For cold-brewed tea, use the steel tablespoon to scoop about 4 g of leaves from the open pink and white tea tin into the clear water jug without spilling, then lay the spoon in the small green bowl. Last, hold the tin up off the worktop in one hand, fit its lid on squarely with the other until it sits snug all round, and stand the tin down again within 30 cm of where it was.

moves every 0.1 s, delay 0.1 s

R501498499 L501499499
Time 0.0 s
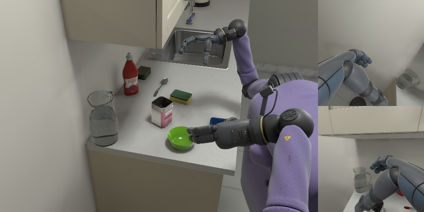C536 R534642534454568443412473539082t517489604i526592607m507592607e603688550 L533625408466556576590496543083t517511604i526408607m507408607e556628316

R501501499 L501502499e495510504
R501509499e496511499 L501509499e488526509
R500518499e493521498 L500518499e484539512
R500524499e492526497 L499524499e483544514
R501524499e494527496 L500525499e484543514
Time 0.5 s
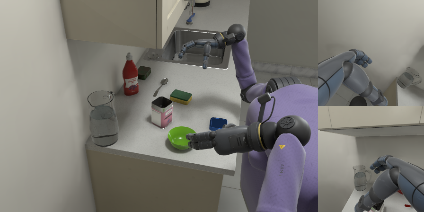C536 R534648534454568443412474539082t517489604i526592607m507592607e602693550 L532631407467556576590495543083t517511604i526408607m507408607e551637319

R502522499e494525497 L502523499e485539514
R503518499e494522499 L503518499e486535515
R503512499e493516503 L503512499e486528517
Re495507503 L503504499e490518514
L503499499e496508507
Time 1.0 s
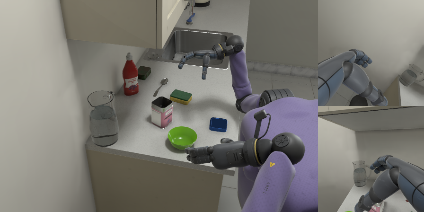C536 R534659534454568443412473539082t517489604i526592607m507592607e599706549 L533642407467556576590495543083t517511604i526408607m507408607e543657327

R503497499
hold
hold
hold
hold
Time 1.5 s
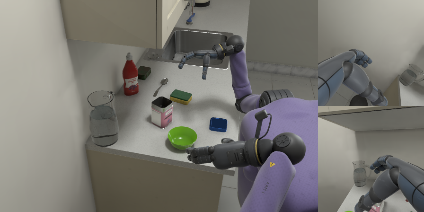C536 R534659534454568443412473539082t517489604i526592607m507592607e598706549 L533641407467556576590496543083t517511604i526408607m507408607e542659329

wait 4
R499500499502501499500 L499503501501500501500e501504497
R496503500503502498500 L496510504502500501500e502507494
R492507501506504497500 L490518509503500502500e501517495
R489510502508506495500 L484524514504501502500e501525499
R486513503510508493500 L477528520505501503500e501530502
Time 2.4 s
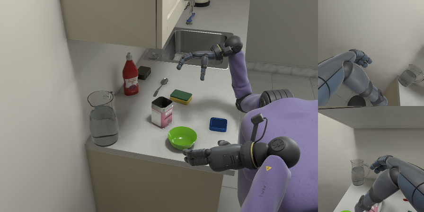C536 R532661535454572448413474541082t517489604i526592607m507592607e599705549 L530646410466553577590496543083t517511604i526408607m507408607e543662328

R483516503512509492500 L472530524505501504500
R482517503512509492500 L471530526506501504500
R482517504512509492500 L473530525506501503500
R482516504512509493500 L477534521506501504500
R482516503512509493500 L481539517506501504500e509533502
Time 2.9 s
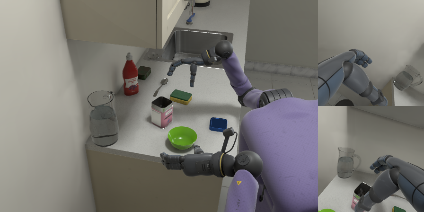C536 R523670538459587471416477549082t517489604i526592607m507592607e601699553 L515662423464544582591497541083t517511604i526408607m507408607e543679331

R482516503512509492500 L486544512506500504500e512534498
R481516503512509492500 L489547509506500504500e516536497
R481517503512509492500 L491544507505501503500e517534498
R482517503512508492500 L493537506504501503500e515527499
R484516503511508493500 L495526504503500502500e511519500
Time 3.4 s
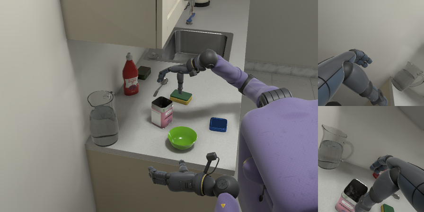C536 R512680541471596498422477558082t517489604i526592607m507592607e599686559 L507686430463533587592500539083t517511604i526408607m507408607e550697331

R486513503509507494500 L497516502502500501500e507512501
R491508502506505496500 L500506500e503505500
R495504501504503498500 L501501499501500500500e500501500
R499501500
hold
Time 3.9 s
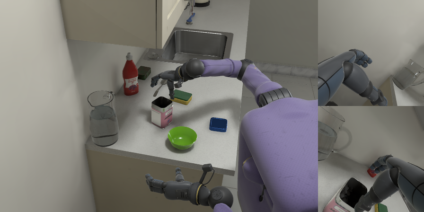C536 R505687544481597515426476563082t517489604i526592607m507592607e594671561 L505694432463529588592500539083t517511604i526408607m507408607e554703331

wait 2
R501498499
hold
L502498498
hold
L502498499
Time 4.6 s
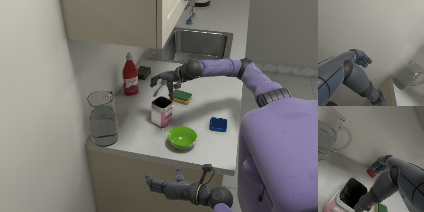C536 R505687544481597515426476563082t517489604i526592607m507592607e594671561 L505694432463529588592500539083t517511604i526408607m507408607e553703331

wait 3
Rt500496498i500504498m500504498
Rt500489495i500511494m500511494
Rt499485490i500517489m500515490
Rt499485489i500516488m500515489
Rt498490491i500511491m500511491
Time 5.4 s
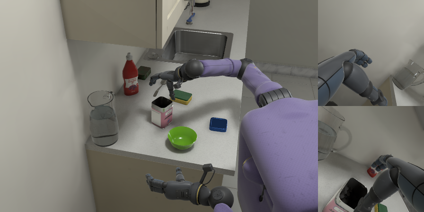C536 R505687544481597515426476563082t516479600i526602601m507602601e594671561 L505694432463529588592500539083t517511604i526408607m507408607e553703331

hold
hold
Rt502499498
Rt502502502i500494505m500494505
R501501499t502509508i500488509m500488509
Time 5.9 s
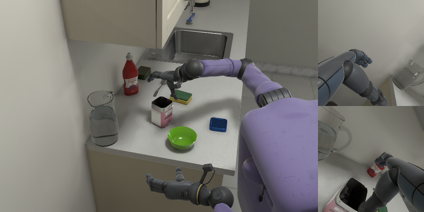C536 R505687544481597515426476563082t516470590i526613592m507613592e594671561 L505694432463529588592500539083t517511604i526408607m507408607e553703331

R501505499t501511509i500488509m500488509
R501510499i500495504m500495504
R501514499t500505503i500496502m500496502
R502518499t500501501i500495502m500497501
R502520499t500494496i500498501m500498501
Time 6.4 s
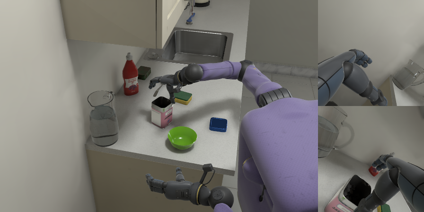C536 R505693544481597515426476563082t517481600i526600601m507600601e594673561 L505694432463529588592500539083t517511604i526408607m507408607e553703331

R501519499t499500500
R501516499t500506502i500496501m500499500
R501513500t500516506i500488503m500494502
R501510499t500501500i500501500m500501500
R501508499t500501500i500498501m500501500
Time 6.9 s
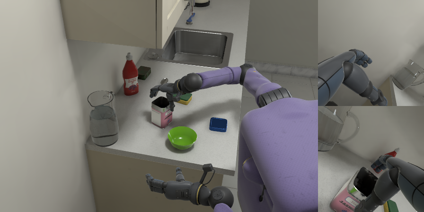C536 R505703543481597515426475563082t517488602i526594604m507594604e596677561 L505694432463529588592500539083t517511604i526408607m507408607e553703331

R502505499t500494498i500505499m500505499
R502503500
hold
hold
R501499499
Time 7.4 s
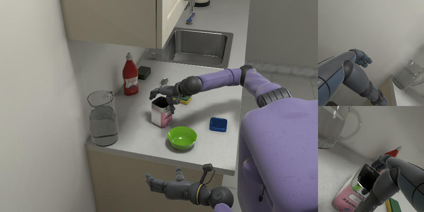C536 R505705544481597515426475563082t517482601i526599603m507599603e597678561 L505694432463529588592500539083t517511604i526408607m507408607e553703331

hold
hold
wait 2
R502497499
R503496499
hold
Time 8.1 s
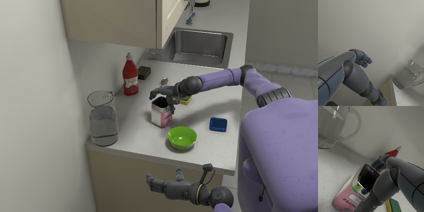C536 R505705543481597515426475563082t517482600i526599603m507599603e597678561 L505694432463529588592500539083t517511604i526408607m507408607e553703331

R502498499
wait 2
Rt500505503i500495503m500495503
hold
Rt500505503i500494503m500494503
Rt500507503i500494502m500494502
Rt500506502i500494501m500494501
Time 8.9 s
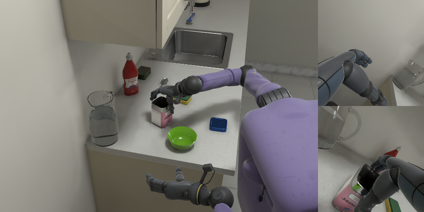C536 R505705543481597515426475563082t517487603i526593606m507593606e597678561 L505694432463529588592500539083t517511604i526408607m507408607e553703331

hold
Rt500505501i500495500m500495500
Rt500501500i500495500m500495500
Rt500506500i500495500m500495500
Ri500495500m500499500
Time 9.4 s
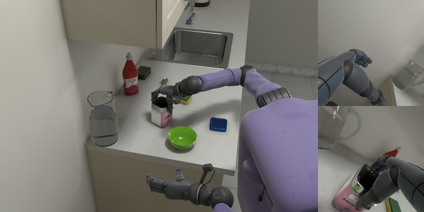C536 R505705543481597515426475563076t517494605i526586607m507586607e597678561 L505694432463529588592500539083t517511604i526408607m507408607e553703331

Rt500502500i500499500
Rt500514502i500490500m500495500
Rt501527502i500481500m500490501
Rt501536499i500475498m500486500
Rt501535499
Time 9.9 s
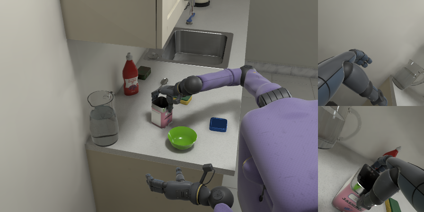C536 R505705543481597515426476563071t517497606i526584607m507584607e597678561 L505694432463529588592500539083t517511604i526408607m507408607e553703331

Rt501535498i500475498m500486500
hold
Rt502535498
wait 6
R502497499
R502495499
R501490499
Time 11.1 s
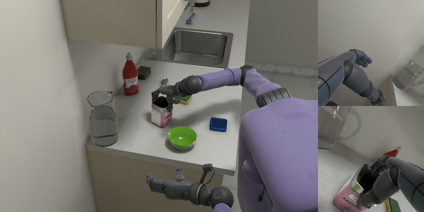C536 R506705543481597515426476563069t517498606i526583607m507583607e597678561 L505694432463529588592500539083t517511604i526408607m507408607e553703331

R501486499
R502485499
R502485499
R501487499
R501491499
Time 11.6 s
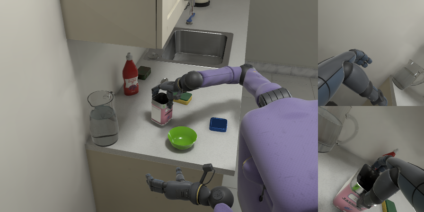C536 R505699543481597515426476563069t517498606i526583607m507583607e596677561 L505694432463529588592500539083t517511604i526408607m507408607e553703331

hold
hold
hold
R501494497501499500500
R501490494501497500500
R500485489500494500500
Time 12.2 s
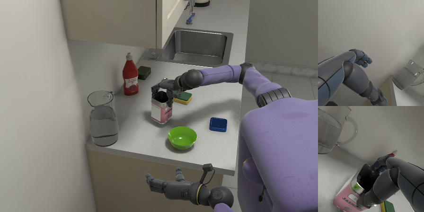C536 R505697543481597516425475562069t517498606i526583607m507583607e595676561 L505694432463529588592500539083t517511604i526408607m507408607e553703331

R499481483500491500500
R498479475500489500500
R497480469500486500500
R497484463500485500500
R497488459500485499500
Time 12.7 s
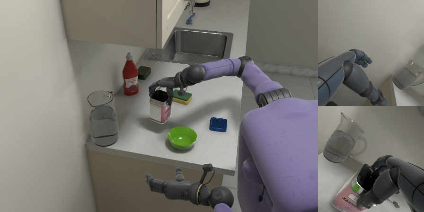C536 R503688531478597512414476545069t517498606i526583607m507583607e592668561 L505694432463529588592500539083t517511604i526408607m507408607e553703331

R497491457500484499500
R497494456500484500500e486460493
R497496455499484500500e483461489
R496495455499484500500e481464487
R496494455500484500500e479467484
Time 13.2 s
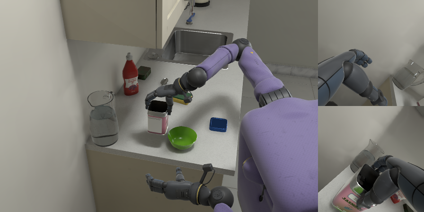C536 R501686507477597505405477519069t517498606i526583607m507583607e585646558 L505694432463529588592500539083t517511604i526408607m507408607e553703331

R497495455500485500500
R497495455499485500500
R497495455499484500500
R497495455500484500500
R496496456500485500500
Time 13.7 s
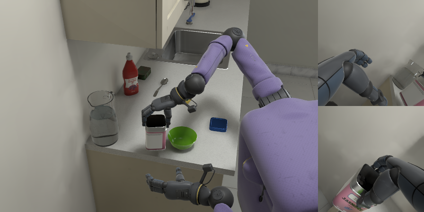C536 R498684483477597498403477490069t517498606i526583607m507583607e574630549 L505694432463529588592500539083t517511604i526408607m507408607e553703331

R497496456500485500500
R498497458500485500500
R498497464500487500500
R499498472499490500500
R500498481499493500500
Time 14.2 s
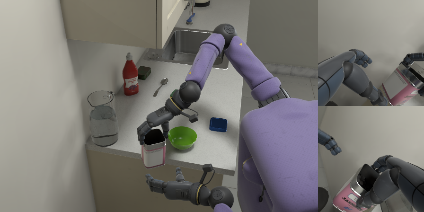C536 R496683462479597493409478465069t517498606i526583607m507583607e563622536 L505694432463529588592500539083t517511604i526408607m507408607e553703331

R500498488500496500500
R501497494
hold
hold
hold
R501498500
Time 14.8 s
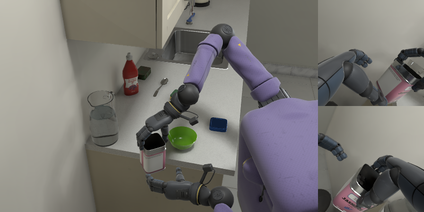C536 R496683457479597491411478461069t517498606i526583607m507583607e560620533 L505694432463529588592500539083t517511604i526408607m507408607e553703331

Rt500534498
R500499500
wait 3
Lt500502499i500499499m500499499
Lt500507497i500493496m500493496
Lt499513493i500486491m500487492
Lt500516489i500483489m500486491
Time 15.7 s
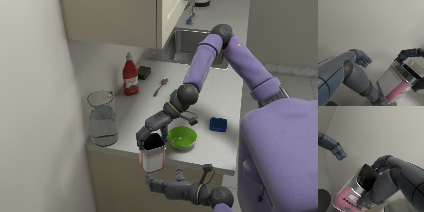C536 R495683457479597491411478461069t517497606i526582607m507582607e560621533 L505694432463529588592500539083t517514603i526406605m507406605e553703331

Lt498513490i500486490m500487491
Lt498508493i500491493m500491493
hold
hold
hold
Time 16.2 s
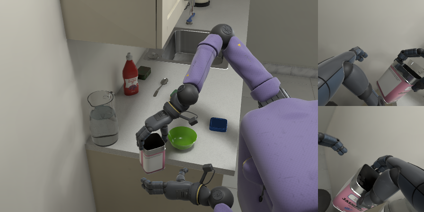C536 R495683457479597491411478461069t517497606i526582607m507582607e560621533 L505694432463529588592500539083t515530591i526388593m507388593e553703331

L501498502t502495504i500512509m500512509
L500498505t502489508
L498497511500499500500i500511507m500511507
R502498500 L497496516
L496496520500499500500t501498502i500501500m500501500
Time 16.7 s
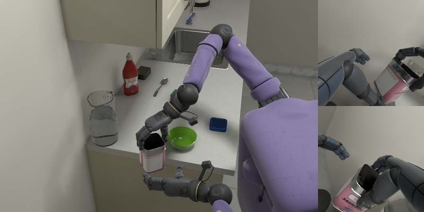C536 R495683457479597491411478461069t517497606i526582607m507582607e560621533 L504693435462529588592500540083t516521598i526399601m507399601e552703334

L495497521t500498500i500508503m500504502e493497522
L494497520500499501500t500503498i500500501m500500501e493495521
L494498519t500499500i500499500m500499500e495497520
L494500517t500492504i500506502m500502501e496498518
L493500516t500500501i500499500m500499500
